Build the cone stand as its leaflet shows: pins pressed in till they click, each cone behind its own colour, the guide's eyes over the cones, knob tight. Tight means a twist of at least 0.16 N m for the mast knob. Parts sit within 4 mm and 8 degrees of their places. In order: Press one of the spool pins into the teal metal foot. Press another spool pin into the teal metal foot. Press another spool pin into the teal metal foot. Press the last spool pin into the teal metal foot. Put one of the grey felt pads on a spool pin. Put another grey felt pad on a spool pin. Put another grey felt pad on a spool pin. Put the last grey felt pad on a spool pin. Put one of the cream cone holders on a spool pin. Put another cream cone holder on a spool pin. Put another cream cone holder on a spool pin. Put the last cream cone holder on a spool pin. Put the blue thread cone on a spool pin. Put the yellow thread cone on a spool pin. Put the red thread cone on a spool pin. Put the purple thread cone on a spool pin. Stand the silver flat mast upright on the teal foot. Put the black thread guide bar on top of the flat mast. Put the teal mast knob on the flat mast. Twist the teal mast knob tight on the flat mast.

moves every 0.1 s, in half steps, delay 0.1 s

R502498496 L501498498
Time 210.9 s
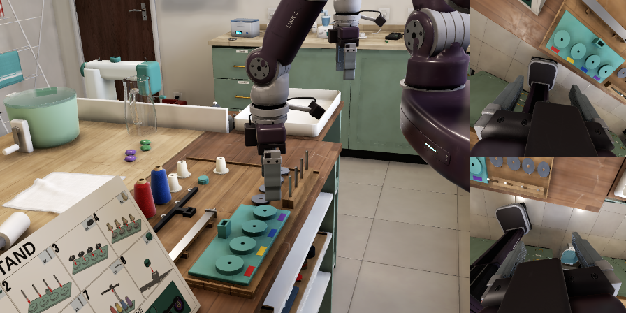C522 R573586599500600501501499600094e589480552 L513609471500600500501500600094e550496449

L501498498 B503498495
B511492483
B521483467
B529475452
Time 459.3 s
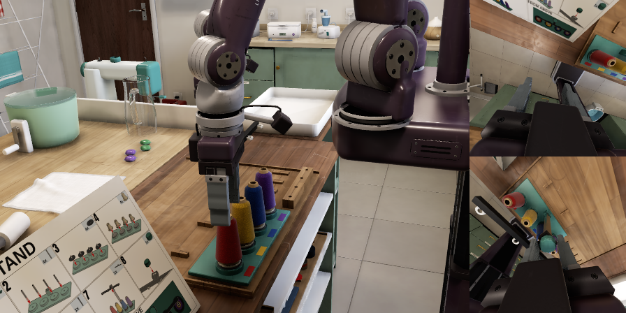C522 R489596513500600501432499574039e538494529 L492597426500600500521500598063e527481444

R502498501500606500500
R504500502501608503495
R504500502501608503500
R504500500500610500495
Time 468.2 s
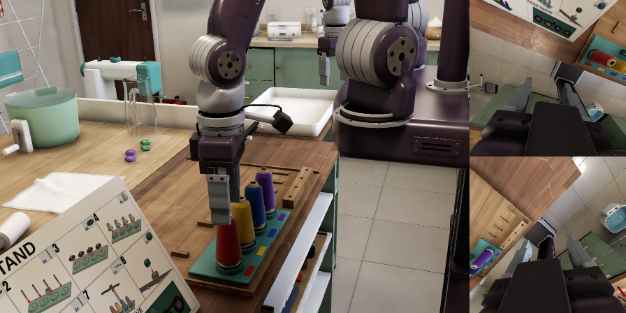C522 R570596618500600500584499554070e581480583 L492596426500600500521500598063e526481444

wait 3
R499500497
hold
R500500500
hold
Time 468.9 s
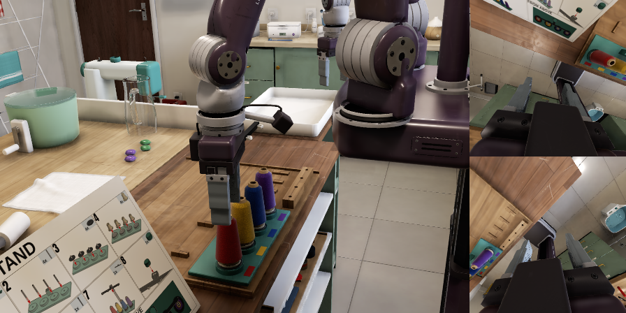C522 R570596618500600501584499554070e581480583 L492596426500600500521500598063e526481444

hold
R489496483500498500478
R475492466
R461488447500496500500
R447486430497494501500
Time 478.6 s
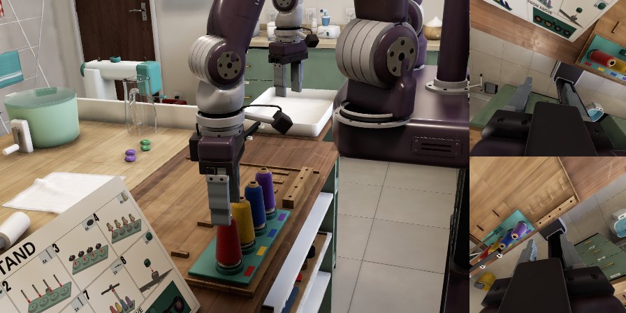C522 R534590571499600499572501569050e568475556 L492597426500600500521500598063e526481444

R571512586502486496500
R570510586502486496500
R570512586503488499500
R570512586503488499500
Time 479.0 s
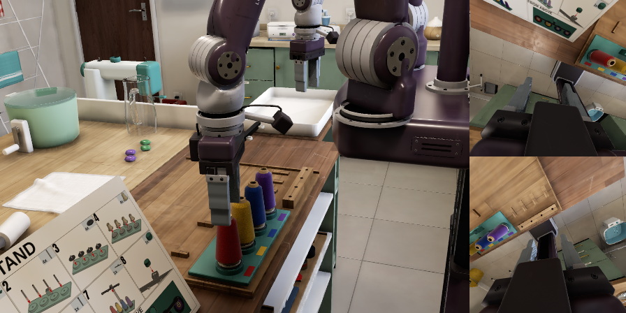C522 R548592589499600499565501576050e573475565 L492597426500600500521500598063e526481444

R571512586504486497500
R571512584504486497500
R564510575504488497500
R553508565504490497500
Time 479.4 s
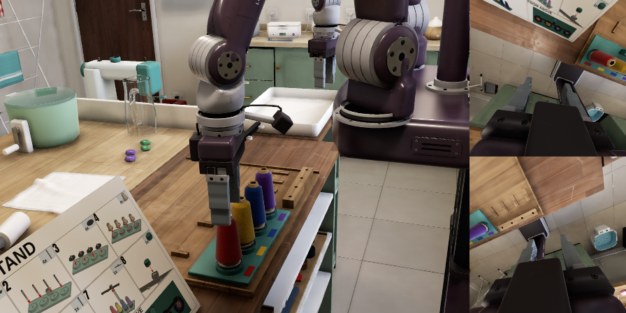C522 R563595608499600499557501582050e577478576 L492596426500600500521500598063e526481444

R541506547501492498500
R525504529
R514502517504498497500
R509500509
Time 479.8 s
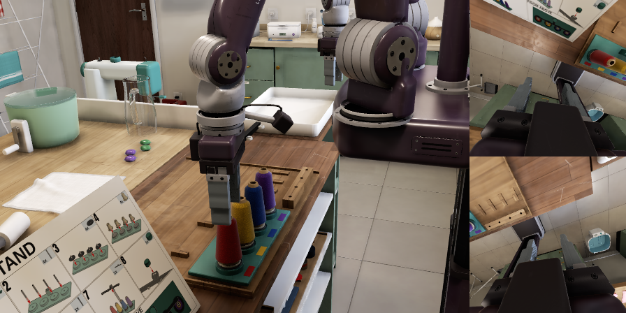C522 R570596617500600499554501584050e581480583 L492596426500600500521500598063e526481444

hold
R502500501500500500500
R502500501
hold
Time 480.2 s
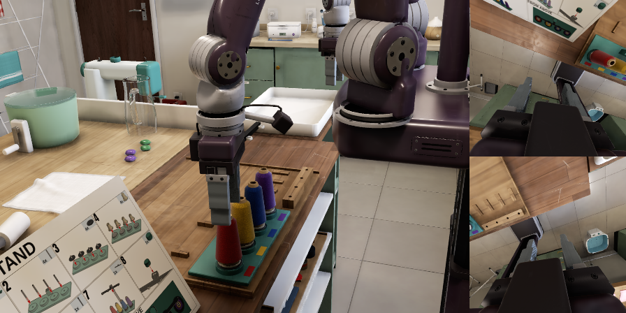C522 R570596618500600500553500585050e581480583 L492596426500600500521500598063e526481444

hold
hold
hold
hold
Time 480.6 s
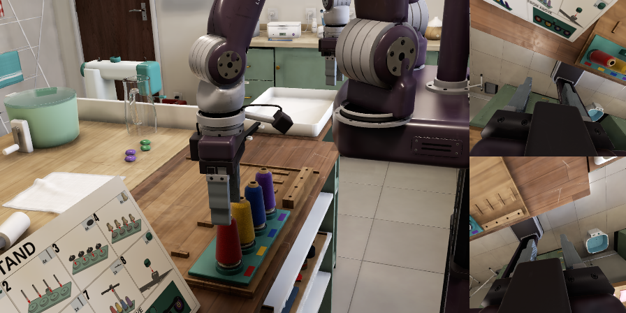C522 R570596618500600500553500585050e581480583 L492596426500600500521500598063e526481444

hold
hold
hold
hold
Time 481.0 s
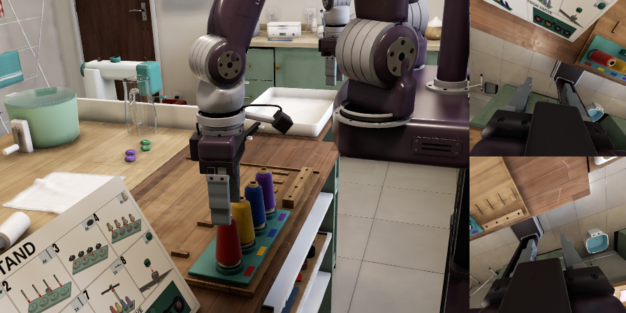C522 R570596618500600500553500585050e581480583 L492596426500600500521500598063e526481444

done
